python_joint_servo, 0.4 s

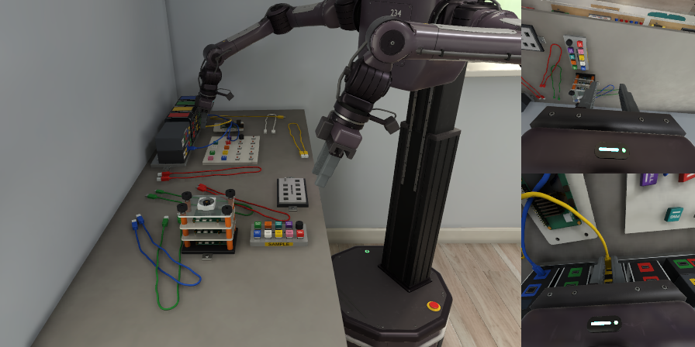R joints 68 72 -92 63 -54 -1 112, 489 -604 48, 20 -12 -97, 50 87 -1, 11. L joints 93 66 -88 100 -72 -1 97, 555 293 249, 34 -17 -93, 47 88 1, 40. Torso joints 782. Base. Camera 989 882 640, -40 -79 -47, -88 47 -3
right.servo_j([1.185, 1.256, -1.608, 1.094, -0.935, -0.018, 1.957])
right.gripper.move(0.011)
left.servo_j([1.620, 1.145, -1.531, 1.753, -1.264, -0.019, 1.689])
left.gripper.move(0.040)
torso.move(0.782)
base.move(0.000, 0.000, 0.000)

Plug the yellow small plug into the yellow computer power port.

right.servo_j([1.191, 1.211, -1.608, 1.017, -0.943, 0.002, 1.930])
right.gripper.move(0.000)
left.servo_j([1.619, 1.140, -1.532, 1.748, -1.264, -0.019, 1.689])
